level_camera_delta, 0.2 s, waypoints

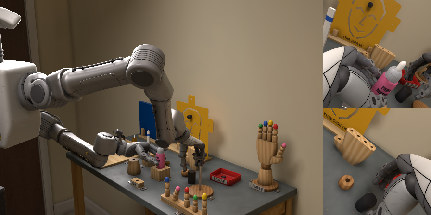R 105 628 1485, -1 100 0, 80 1 60, 53, tips 13 16 134, 25 85 136, 7 85 135, -11 44 71. L -22 628 1542, 75 43 -51, -56 0 -83, 24, tips 15 -30 133, 26 -70 136, 5 -70 135, -11 -47 60. Base. Camera 1521, 0 25 97, 100 2 0

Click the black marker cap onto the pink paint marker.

R501513501500500499491t501504500i500495500m500495500r500500499 L501500500500500500485t510455478i496524490m500521490r500500500 B500500500
